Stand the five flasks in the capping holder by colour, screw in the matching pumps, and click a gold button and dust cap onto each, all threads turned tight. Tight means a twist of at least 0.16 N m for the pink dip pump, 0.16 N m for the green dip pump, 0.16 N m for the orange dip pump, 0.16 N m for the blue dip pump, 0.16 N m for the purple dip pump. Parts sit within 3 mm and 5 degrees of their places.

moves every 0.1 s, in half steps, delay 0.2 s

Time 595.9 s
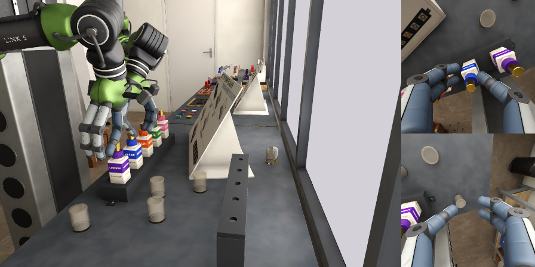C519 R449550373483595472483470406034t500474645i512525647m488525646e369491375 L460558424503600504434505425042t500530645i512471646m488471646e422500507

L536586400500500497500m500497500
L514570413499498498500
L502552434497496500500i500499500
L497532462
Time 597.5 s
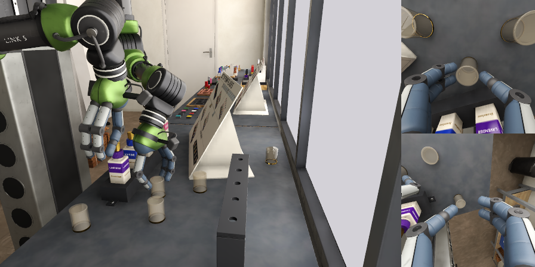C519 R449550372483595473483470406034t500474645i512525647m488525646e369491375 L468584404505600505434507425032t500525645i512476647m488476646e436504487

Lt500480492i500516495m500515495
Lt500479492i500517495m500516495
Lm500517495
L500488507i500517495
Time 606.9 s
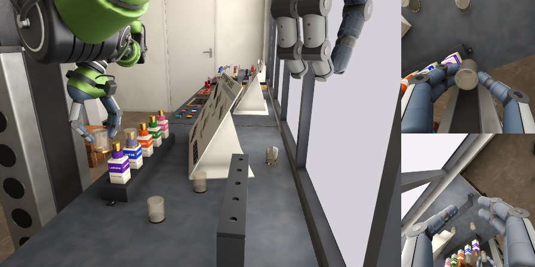C519 R526505312500600501422500437034t500474645i512525647m488525646e453493346 L441546402504600505434506425026t500522644i512478646m488478646e437503497

L507514530
hold
L500502503
hold
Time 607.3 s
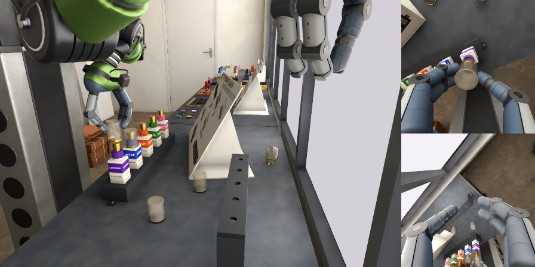C519 R526505312500600500422500437034t500474645i512525647m488525646e453493346 L443548409504600505434506425026t500522644i512478646m488478646e434502503

hold
L500518500502498499500
L499536498
L499550498502500499500
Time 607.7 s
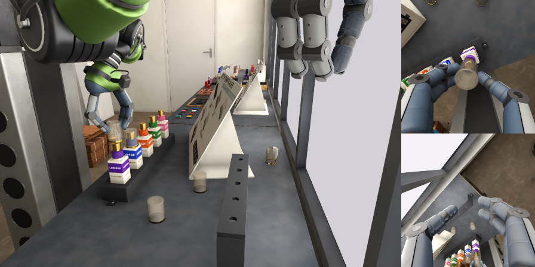C519 R526505312500600500422500437034t500474645i512525647m488525646e453493346 L443548409504600505434507425026t500522644i512478646m488478646e435502503

L499552498
L498544501
L498532501
L500522503
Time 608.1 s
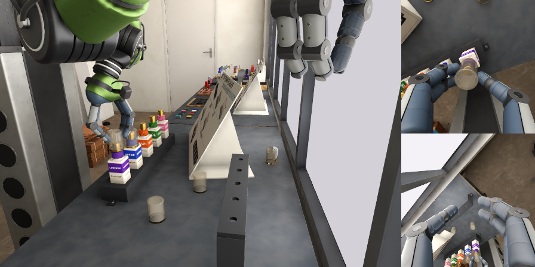C519 R526505312500600500422500437034t500474645i512525647m488525646e453493346 L443556409505600507434508425026t500522644i512478646m488478646e435502503

L498518501t500481493m500517494
L498516501
L497516502
L500514503
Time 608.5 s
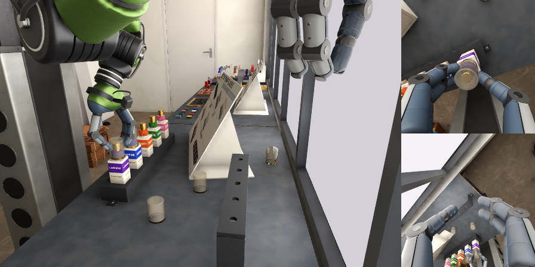C519 R526505312500600500422500437034t500474645i512525647m488525646e453493346 L443560409505600506434508425026t500522644i512478646m488478646e435502503

L500512503
hold
hold
L500504503t500490497i500510497m500509497
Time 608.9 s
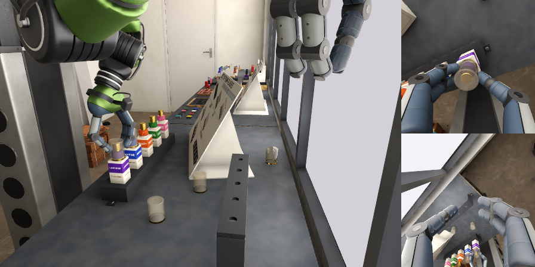C519 R526505312500600500422500437034t500474645i512525647m488525646e453493346 L443560408505600506434508425027t500522644i512478646m488478646e435502503

L500500503t500501500i500501500m500501500
Lt500501500i500499500m500499500
L502498499t500502500i500498500m500498500
L514488492502500499500t500503500i500496500m500496500
L533476481t500500499i500499500m500499500
L570478467502502496500t500509500i500491500m500491500
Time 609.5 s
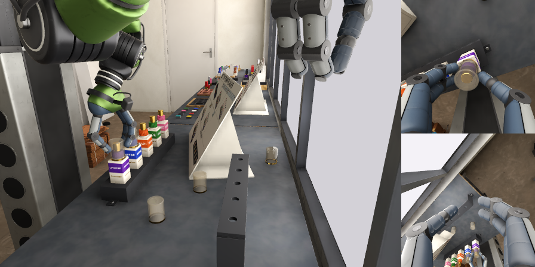C519 R526505312500600500422500437034t500474645i512525647m488525646e453494346 L445559408505600507434508425034t500526644i512475646m488474646e435502502

L603492458504504495500t500509501i500491500
L630512468505508494500t500509502m500492501
L644526487507512493500i500496500
L646540518507514493500
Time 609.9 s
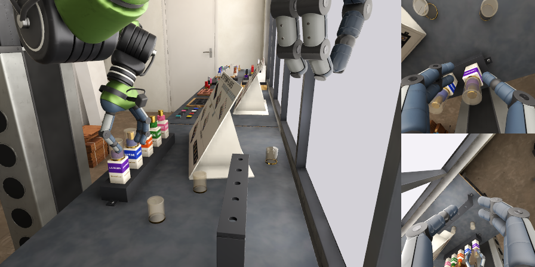C519 R526505312500600500422500437034t500474645i512525647m488525646e453493346 L459558402507599508433511427050t500534645i512467646m488467646e435504491

L641552539507516493500t500501500
L628560548506516491500i500499500
L612566545506516491500
L582562532506512491500
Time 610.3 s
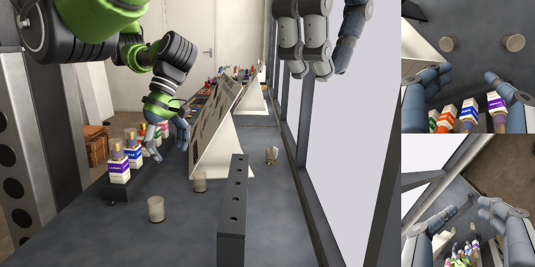C519 R526505312500600500422500437034t500474645i512525647m488525646e453494346 L483566406511599511427516433054t500536645i512465646m488465647e439505482

L554554520504508492500
L527534507
L511518505
L501506502500502497500
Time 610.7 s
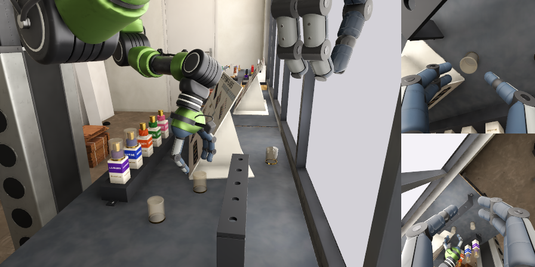C519 R526505312500600500422500437034t500474645i512525647m488525646e453494346 L495575410516598513425520438054t500536645i512465646m488465647e442504478

L500500503
hold
hold
L498518501
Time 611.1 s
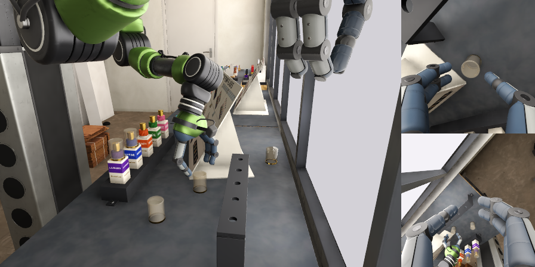C519 R526505312500600500422500437034t500474645i512525647m488525646e453494346 L495576410517598513424521438054t500536645i512465646m488465647e442504478

L497538500t500496500i500504500m500504500
L497550500t500488500i500511500m500512500
L498546501t500488500i500512500m500512500
L498530501t500489500i500511500m500511500
L497516502500500500500t500495499i500504500m500505499
